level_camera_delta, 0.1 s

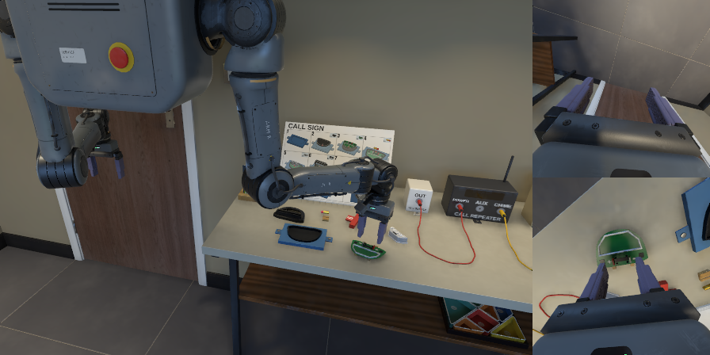R 323 603 868, 0 100 0, -82 0 57, 49. L -567 523 1126, 0 100 0, -99 0 16, 94. Base. Camera 1416, 0 43 90, 100 -1 0

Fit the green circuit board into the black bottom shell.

R499521501500500500500 L500500500 B500500500
